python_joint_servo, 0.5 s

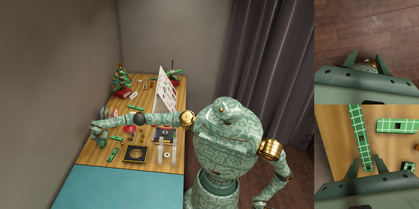R joints 76 74 -58 31 -145 108 71, 355 -783 801, -21 -12 -97, -50 87 0, 46. L joints -17 27 -38 64 -4 -39 -22, 24 339 338, -5 19 -98, 100 2 -4, 54. Torso joints 196. Base. Camera 1166 179 1954, -70 -43 -56, -52 85 0
right.servo_j([1.319, 1.293, -1.018, 0.544, -2.525, 1.880, 1.247])
right.gripper.move(0.046)
left.servo_j([-0.301, 0.465, -0.660, 1.117, -0.065, -0.681, -0.380])
left.gripper.move(0.054)
torso.move(0.196)
base.move(0.000, 0.000, 0.000)

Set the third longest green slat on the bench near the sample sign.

right.servo_j([1.319, 1.281, -1.016, 0.521, -2.524, 1.869, 1.243])
right.gripper.move(0.006)
